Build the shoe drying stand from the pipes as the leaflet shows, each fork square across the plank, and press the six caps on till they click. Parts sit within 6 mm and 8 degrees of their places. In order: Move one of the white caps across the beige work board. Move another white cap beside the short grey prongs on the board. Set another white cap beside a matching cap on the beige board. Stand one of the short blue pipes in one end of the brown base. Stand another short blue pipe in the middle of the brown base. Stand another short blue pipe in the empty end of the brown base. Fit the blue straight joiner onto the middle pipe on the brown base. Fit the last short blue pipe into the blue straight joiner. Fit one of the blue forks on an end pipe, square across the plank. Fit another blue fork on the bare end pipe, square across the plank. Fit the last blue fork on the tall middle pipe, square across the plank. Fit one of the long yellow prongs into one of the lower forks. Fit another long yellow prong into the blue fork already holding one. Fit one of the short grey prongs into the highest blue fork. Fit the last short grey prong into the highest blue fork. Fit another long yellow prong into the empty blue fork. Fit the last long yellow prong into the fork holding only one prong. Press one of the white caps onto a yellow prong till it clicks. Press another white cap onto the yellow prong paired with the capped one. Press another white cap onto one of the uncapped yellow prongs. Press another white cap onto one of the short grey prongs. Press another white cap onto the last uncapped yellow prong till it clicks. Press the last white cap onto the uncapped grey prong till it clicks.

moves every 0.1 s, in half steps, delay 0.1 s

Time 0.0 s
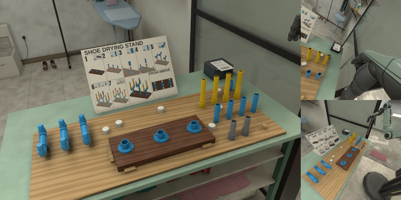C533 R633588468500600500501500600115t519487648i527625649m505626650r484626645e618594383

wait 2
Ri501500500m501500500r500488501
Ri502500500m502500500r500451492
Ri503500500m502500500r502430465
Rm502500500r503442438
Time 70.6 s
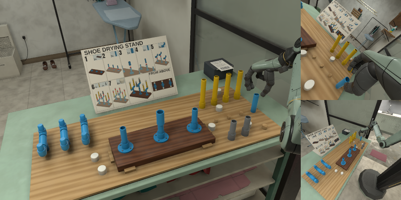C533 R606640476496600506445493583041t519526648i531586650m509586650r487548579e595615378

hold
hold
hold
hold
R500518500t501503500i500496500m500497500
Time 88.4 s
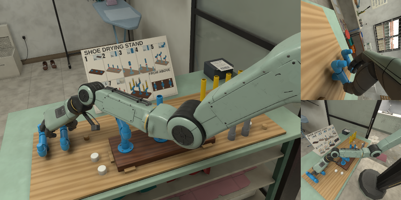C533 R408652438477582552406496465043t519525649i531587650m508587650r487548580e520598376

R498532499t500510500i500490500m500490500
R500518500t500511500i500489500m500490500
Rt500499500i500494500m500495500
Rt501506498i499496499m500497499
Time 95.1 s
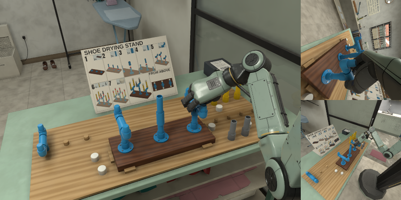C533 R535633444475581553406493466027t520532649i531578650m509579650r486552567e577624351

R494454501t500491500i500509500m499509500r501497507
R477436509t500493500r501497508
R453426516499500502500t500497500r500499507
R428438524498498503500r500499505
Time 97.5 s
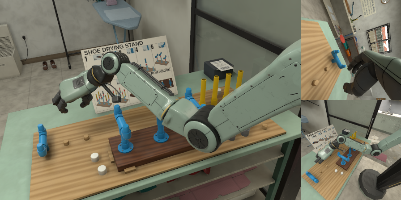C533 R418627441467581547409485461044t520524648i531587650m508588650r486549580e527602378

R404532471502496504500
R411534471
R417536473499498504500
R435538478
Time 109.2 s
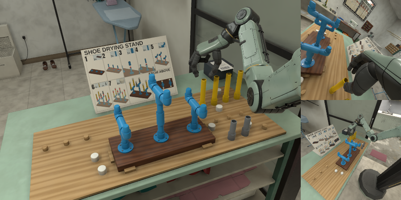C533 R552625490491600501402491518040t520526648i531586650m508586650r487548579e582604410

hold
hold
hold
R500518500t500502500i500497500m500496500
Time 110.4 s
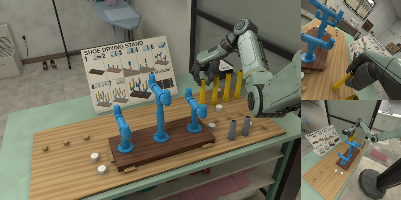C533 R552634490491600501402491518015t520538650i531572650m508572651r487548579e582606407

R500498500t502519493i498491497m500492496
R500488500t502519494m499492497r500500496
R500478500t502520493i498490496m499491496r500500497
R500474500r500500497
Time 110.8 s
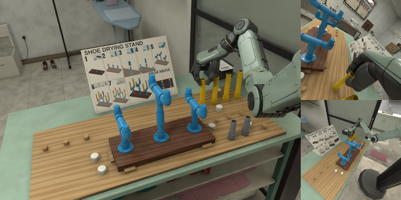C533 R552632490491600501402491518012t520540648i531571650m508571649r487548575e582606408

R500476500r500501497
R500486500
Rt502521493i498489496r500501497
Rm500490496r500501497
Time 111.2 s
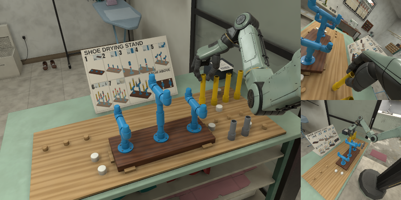C533 R552628490491600501402491518012t520540648i530571650m507571649r487549571e582605409

hold
R500498500r500501498
R500492500e498494499
R500480500e499482497
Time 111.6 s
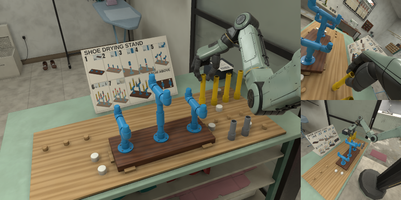C533 R552628490491600501402491518012t520540648i530571650m508571649r486550568e582604409

R500466500e499468497
R498456499t501520493m500491496r500501500e500460500
R498450499e499458502
R500454500e500460500
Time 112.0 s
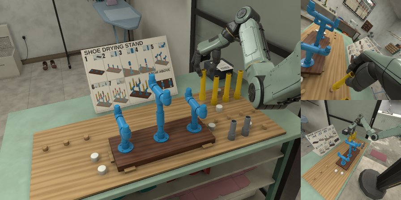C533 R551620490491600501402491518012t520540648i530571650m508571649r486551568e582596409

R500460500e500460500
R500462500e501460498
R500458500e500460500
R501460498e500462500
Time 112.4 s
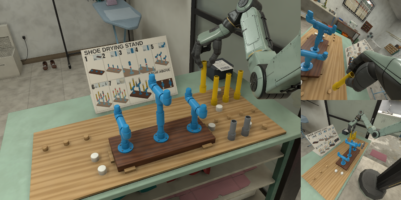C533 R551611490491600501402491518012t520540648i530571650m508571649r486552568e582587409

R501462498e501462498
R500460500e500460500
R500462500e500460500
R500462500e498460499
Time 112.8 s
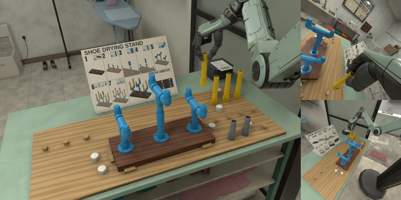C533 R552602490491600501402491518012t520540648i530571650m508571649r486552568e582579409

R500460500e498460499
R500464500e499462497
R500474500e499468494
Re499482497
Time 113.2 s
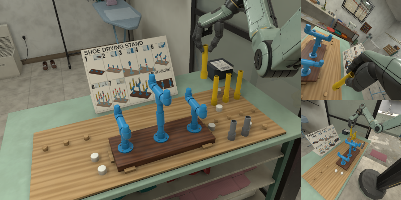C533 R552594490491600501402491518012t520540648i530571650m508571649r486552568e582570409

hold
hold
hold
hold
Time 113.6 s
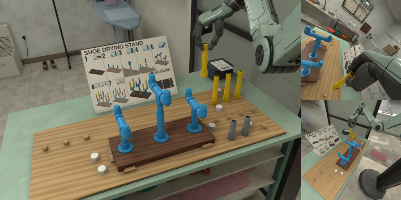C533 R552594490491600501402491518012t520540648i530571650m508571649r486552568e582570409

R485484497
R466470494503500499500
R438468485
R413472475502500501500
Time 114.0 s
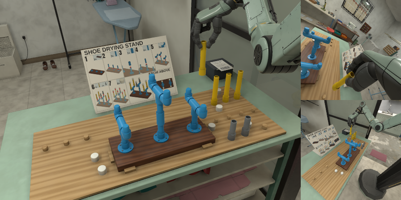C533 R547589489491600503402491518012t520540648i530571650m508571649r486552568e579570408

R402476467
R402480463t502521493m499490495
R405484458501500503500t502520494m499490496
R408486454501498503500t502523492i498488496m499489495
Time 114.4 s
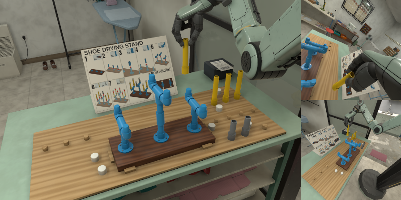C533 R526585481491600503402490518012t520540648i530571650m508571649r486552568e569574404

R408488450t502526490i498487495m500488494
R411490447t503528489i498485495m500487494
R411492442t502525491i498487496m500488495
R413492439501498503500t503527489i497486495m499487494
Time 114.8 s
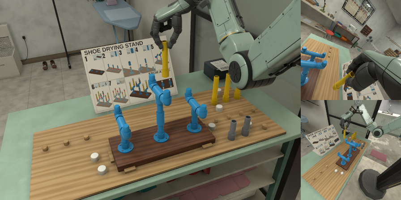C533 R506582470490599503402490517011t520541648i531570650m508571649r486552568e560577398

R420494433t503526490i497487495
R425494430t502525490m500488494
R429494423497500501500t502524491i498488495m500489495
R435496417
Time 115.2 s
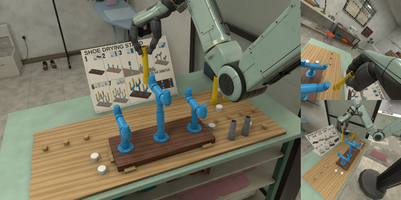C533 R488581455490599504402489516011t519540648i531570650m508571649r486552568e552580390

R444498411t502523492
R455500406
R467500403498498499500t502524491
R475502398
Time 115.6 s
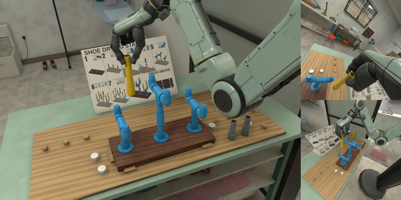C533 R477581435490599503402490516011t519540648i531570649m507571649r486552568e549585379

R483504397
R490508401497500498500
R497508423
R500510447
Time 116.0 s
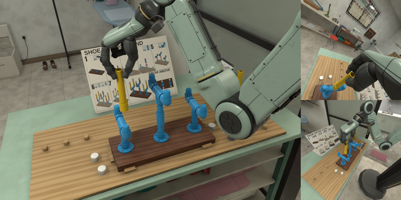C533 R474582413491600502402491516011t519540648i531570649m507571649r486552568e550590367

R501508474
hold
Rt503521492i498489496m500490495
Rt502516495i498492497m500492497
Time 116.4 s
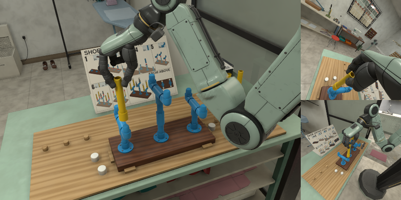C533 R474583408491600502402491516011t519540648i531570649m507571649r486552568e551591365

hold
Rt502517494
Ri498491497
hold
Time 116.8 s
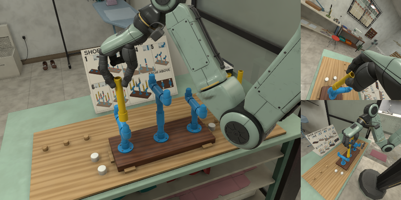C533 R474583408491600502402491516012t520540648i531570649m508571650r486552568e551591365

Rt502519494i498490497m500491496
hold
R501500498
R503510499502500501500
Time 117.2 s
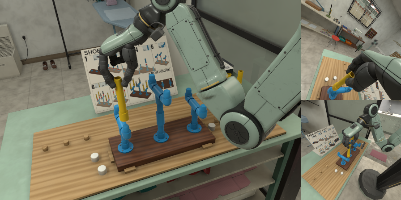C533 R474583408491600502402491516012t520540648i531570650m508571650r486552568e551591365

R504520498
R504524498502500501500
R503522499503500502500
R503520499
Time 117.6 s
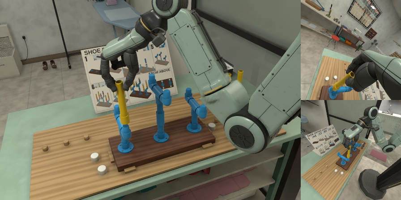C533 R474587408491600503402490516012t520540648i531570650m508571650r486552568e554593362

R501518498
R500520500
R500524500
R500524500
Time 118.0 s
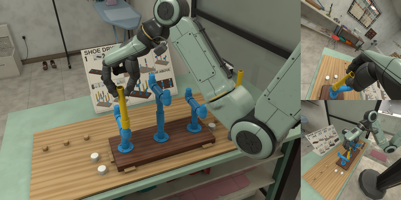C533 R475592408490599503402490516012t520540648i531570650m508571650r486552568e557594359

R498524499t502518494
R498516499
R500504500
hold
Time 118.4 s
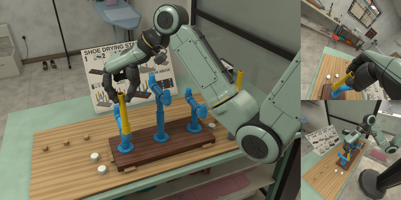C533 R474596408490599504402490516012t520540648i531570650m508571650r486552568e558594358

hold
Rt502514496i498493497m500493497
R500498500t501505499i499498499m500498499
R500496500t500499500i500501500m500501500
R500496500
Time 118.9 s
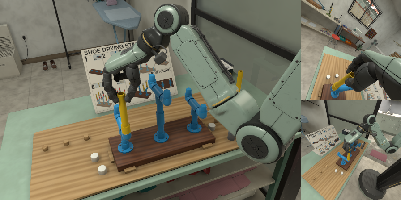C533 R474596408490599504402490516014t520538649i531571650m508572650r486552568e558594358

R500496500m500501500
R500492500t500500499i500501500m500501500
R500482500t500498500i500503500m500503500
R500472500t500493500i500509500m500508500r500499503
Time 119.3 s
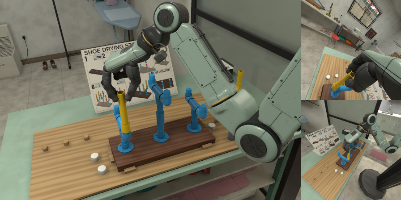C533 R474593408490599504402490516017t520537648i531573650m508574650r486552568e557594359

R500460500t500490501i500512500m500511500r500497507
R504456505t500493500i500508500m500508500r500497508
R531470529498502499500t500497500r500499507
R562490552498504499500r500500505
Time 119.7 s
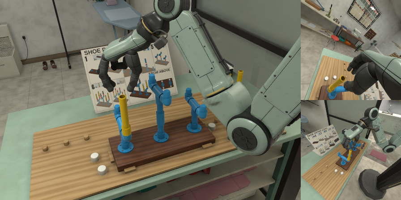C533 R477586410490599504402490517036t520529648i531584650m508584650r487548576e554592363

R579506566499504502500
R581514569499506502500r500500502
R581518569498506499500
R578520570499506497500
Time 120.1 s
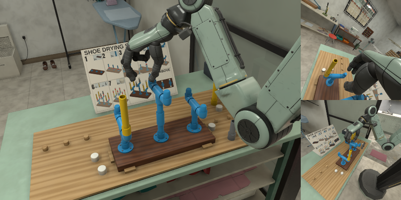C533 R495588425489599503403489520036t520528648i531584650m508584650r487549579e561593367

R577522569
R577522569500504500500
R578524570500506500500
R578526570499506497500
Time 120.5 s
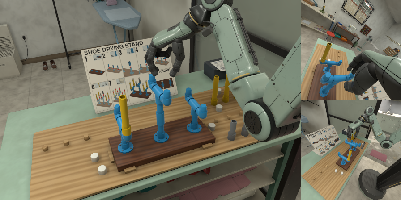C533 R511593441489599503404489524036t520528648i531584650m508584650r487549580e568592372

R577530569499506497500
R574534569501506498500
R570538567502506497500
R570540567501506496500
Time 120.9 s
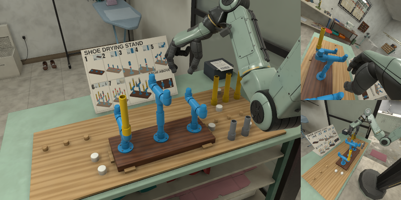C533 R528600456490599503405490528036t520528648i531584650m508584650r487549580e573590377

R569542569501506496500
R568544570501508498500
R567544569501508498500
R568544568502510497500
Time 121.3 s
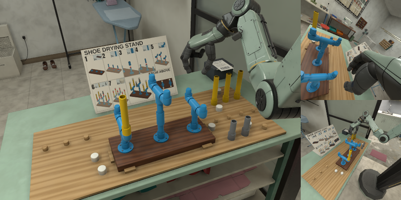C533 R543610471491600502406491533036t520528648i531584650m508584650r487549580e578587385

R568542568502510497500
R569542569503510499500
R568542568503510499500
R564542565501510498500
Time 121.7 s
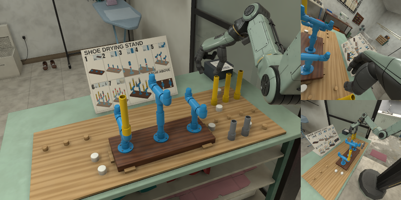C533 R558619486491600503409491539036t520528648i531584650m508584650r487549580e584582394

R550536551501508498500
R532526534501506498500
R516514516
hold
